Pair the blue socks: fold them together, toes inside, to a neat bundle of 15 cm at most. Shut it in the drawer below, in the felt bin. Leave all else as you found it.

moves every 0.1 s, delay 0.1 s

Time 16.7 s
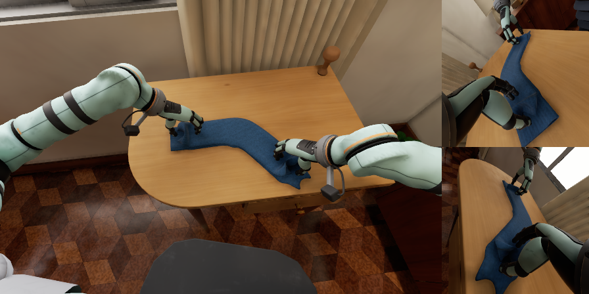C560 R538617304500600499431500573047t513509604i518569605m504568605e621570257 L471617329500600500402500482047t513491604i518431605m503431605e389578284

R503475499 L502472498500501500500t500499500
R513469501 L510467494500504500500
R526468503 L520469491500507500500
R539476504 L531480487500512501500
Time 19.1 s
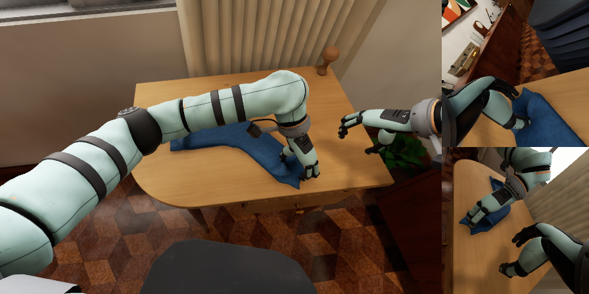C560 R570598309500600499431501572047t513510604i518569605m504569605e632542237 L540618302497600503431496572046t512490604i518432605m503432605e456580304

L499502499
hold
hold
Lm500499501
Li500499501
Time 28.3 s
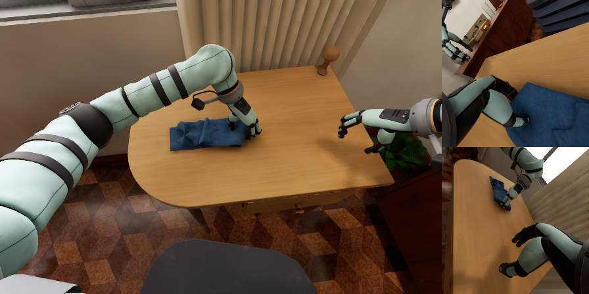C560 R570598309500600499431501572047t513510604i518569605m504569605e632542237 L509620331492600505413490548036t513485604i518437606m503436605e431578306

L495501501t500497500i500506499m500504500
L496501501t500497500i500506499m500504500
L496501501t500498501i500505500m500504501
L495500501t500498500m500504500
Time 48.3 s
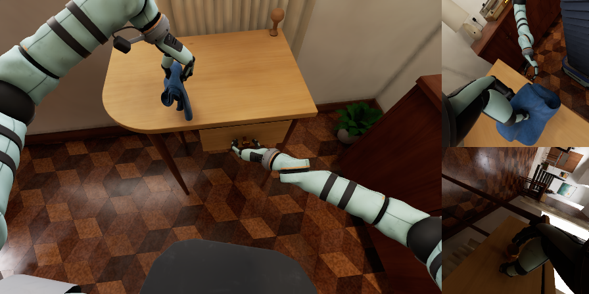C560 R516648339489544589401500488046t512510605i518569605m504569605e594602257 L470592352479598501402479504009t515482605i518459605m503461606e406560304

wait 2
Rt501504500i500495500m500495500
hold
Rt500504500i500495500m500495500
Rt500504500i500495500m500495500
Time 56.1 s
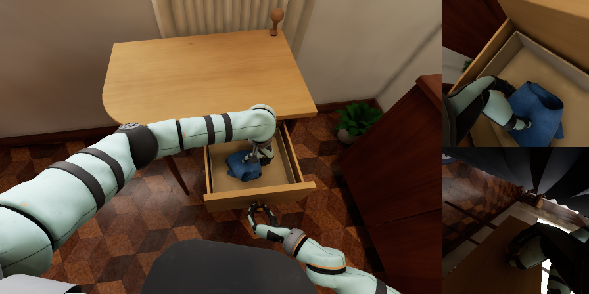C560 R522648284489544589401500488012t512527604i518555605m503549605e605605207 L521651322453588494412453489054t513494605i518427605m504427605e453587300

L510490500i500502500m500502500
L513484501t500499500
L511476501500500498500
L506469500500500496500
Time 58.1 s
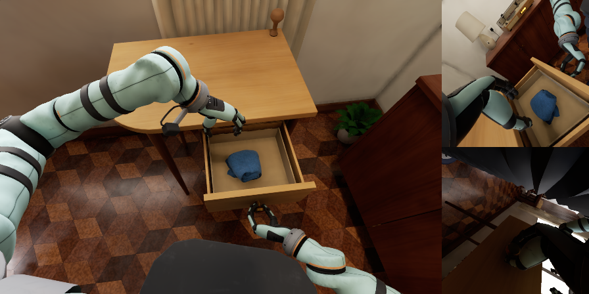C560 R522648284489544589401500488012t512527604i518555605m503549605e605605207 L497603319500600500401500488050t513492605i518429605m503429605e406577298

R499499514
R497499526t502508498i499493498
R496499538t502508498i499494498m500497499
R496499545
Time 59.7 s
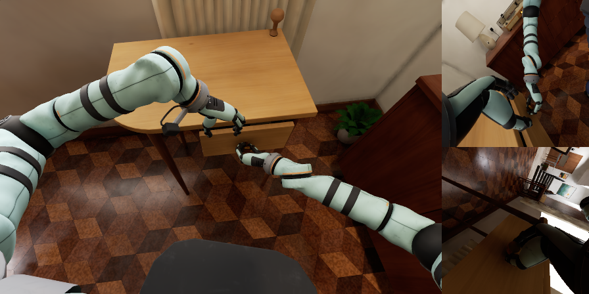C560 R516648336489544589401500487008t512529604i517550604m504549604e596603255 L497603319500600500401500488050t513492605i518429605m503429605e406577298

R499498513
R499498510
hold
hold
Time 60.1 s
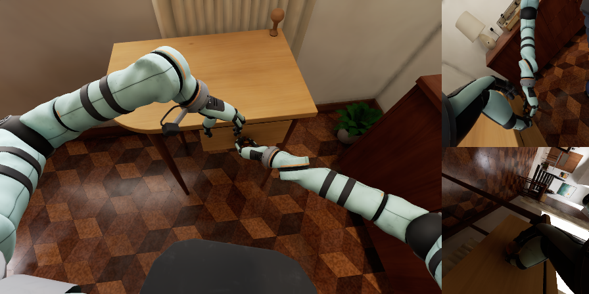C560 R515648340489544589401500487008t512529604i517550604m504548604e594601259 L497603319500600500401500488050t513492605i518429605m503429605e406577298

hold
Rt501505499i500498499m500499500
Rt500501500i500499500m500499500
Rt500499500i500501500m500501500
Rt500499500i500501500m500502500
R500499500t500498500i500502500m500503500
Rt500497500i500503500m500504500
Rt501491500i500510501m500513501
Rt501486500i500516501m500516501
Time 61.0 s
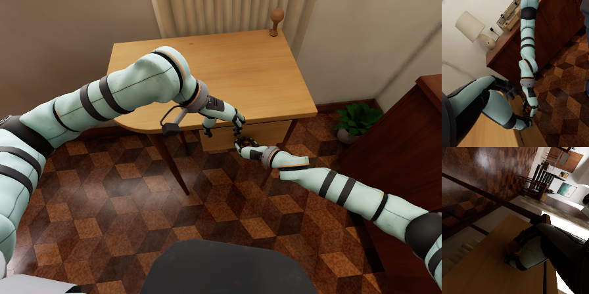C560 R515648341489544589401500488015t512525604i517554604m504551603e594601259 L497603319500600500401500488050t513492605i518429605m503429605e406577298

Rt501485500i500516501m500523501
Rt500489500i501509500m500522500
Rm500518500
Rm499512500
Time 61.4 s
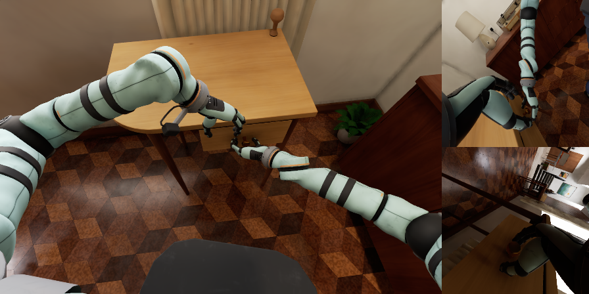C560 R515648341489544589401500488049t513510604i517570605m504575604e594601259 L497603319500600500401500488050t513492605i518429605m503429605e406577298

Ri500501500m499505500
Rm499501501
Rm499498501
Rm499496501
Rm499494501
Rm499493501
Rm499491501
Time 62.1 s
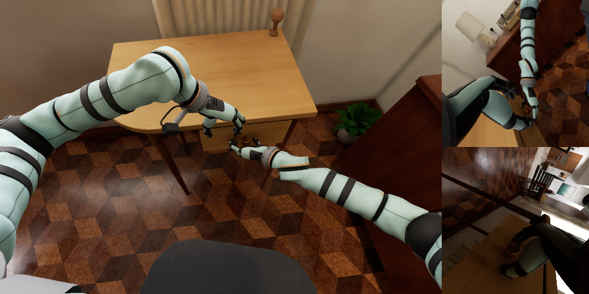C560 R515648340489544589401500487054t512508604i518571605m503579605e594601259 L497603319500600500401500488050t513492605i518429605m503429605e406577298

R502497496m500491501
R503492488m500491500
R504488477m500497500
R507484468m500500499
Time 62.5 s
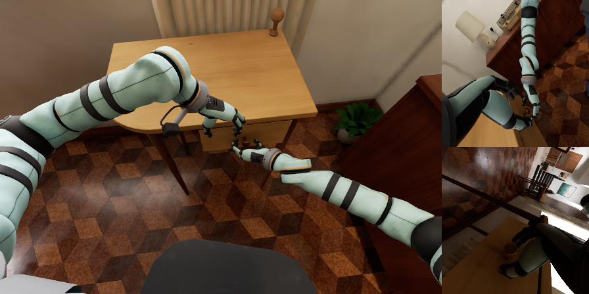C560 R516646337489544589401500488049t512508604i518571605m503569605e596601257 L497603319500600500401500488050t513492605i518429605m503429605e406577298

R511482463m500502500
R517483463
R522486465
R525488468
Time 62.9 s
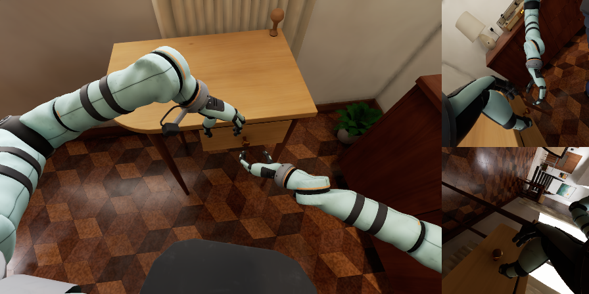C560 R522640321489544589401500488050t512508604i518571605m503570605e605600246 L497603319500600500401500488050t513492605i518429605m503429605e406577298

R523490473
R517492479
R511494486
R505496494
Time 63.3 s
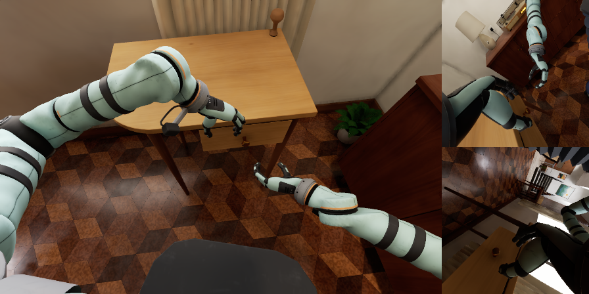C560 R531636311489544589401500488050t512508604i518571605m503571605e614596234 L497603319500600500401500488050t513492605i518429605m503429605e406577298

hold
hold
hold
hold
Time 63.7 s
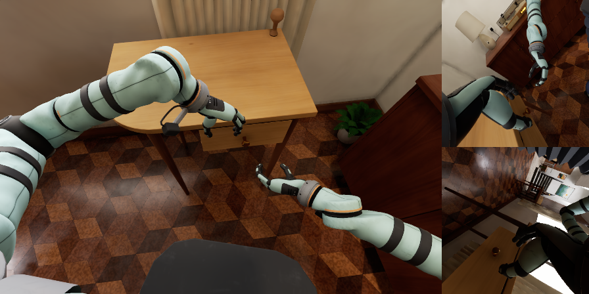C560 R532636310489544589401500488050t512508604i518571605m503571605e616595233 L497603319500600500401500488050t513492605i518429605m503429605e406577298

R499499499
hold
hold
hold
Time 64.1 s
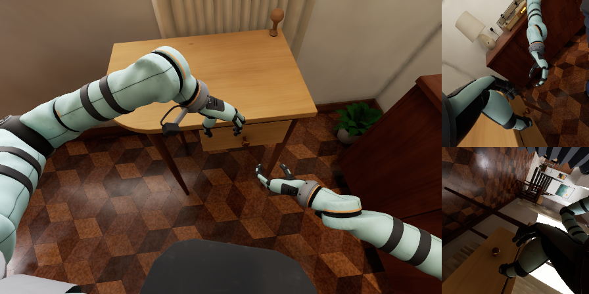C560 R532636310489544589401500488050t512508604i518571605m503571605e615595233 L497603319500600500401500488050t513492605i518429605m503429605e406577298

done
